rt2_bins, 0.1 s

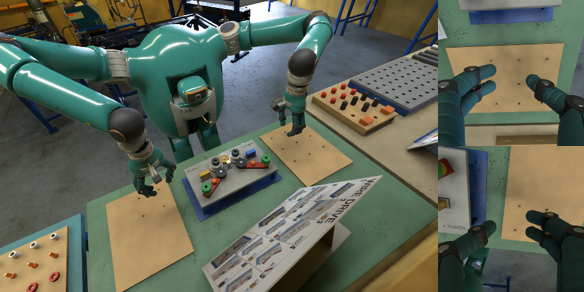R 434 -238 152, 0 0 -100, 18 -98 0, 37, tips 0 -27 145, 12 26 147, -12 26 147. L 435 234 152, 1 1 -100, -100 10 -1, 37, tips 0 28 145, 12 -26 147, -12 -27 147. Base. Camera 809 -193 650, -62 26 -74, 46 89 -7

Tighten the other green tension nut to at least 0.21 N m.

0 128 128 128 128 128 128 181 128 128 128 128 128 128 128 128 128 128 128 128 128 128 128 180 128 128 128 128 128 128 128 128 128 128 128 128
